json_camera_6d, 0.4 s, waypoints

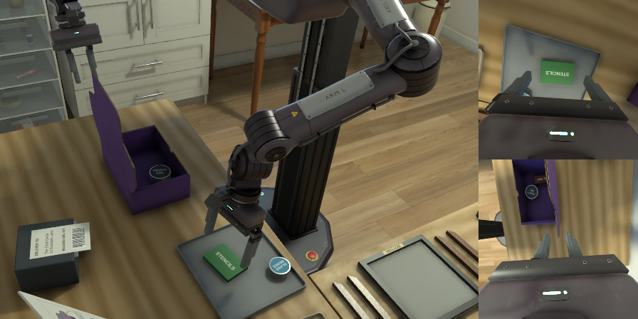R -380 -205 1156, 15 93 35, -87 29 -39, 31. L -26 179 984, -24 84 49, -67 -51 55, 107. Base. Camera 1623, 7 -78 -63
{"right": {"position": [-0.380, -0.205, 1.156], "rotation": [0.463, 0.248, -0.851, -0.874, 0.285, -0.392], "gripper": 0.031}, "left": {"position": [-0.026, 0.179, 0.984], "rotation": [-0.706, 0.196, -0.681, -0.667, -0.506, 0.547], "gripper": 0.107}, "base": [0.000, 0.000, 0.000]}

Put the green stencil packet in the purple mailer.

{"right": {"position": [-0.380, -0.205, 1.156], "rotation": [0.463, 0.248, -0.851, -0.874, 0.286, -0.393], "gripper": 0.031}, "left": {"position": [-0.028, 0.216, 1.011], "rotation": [-0.708, 0.200, -0.677, -0.668, -0.501, 0.551], "gripper": 0.101}, "base": [0.000, 0.000, 0.000]}
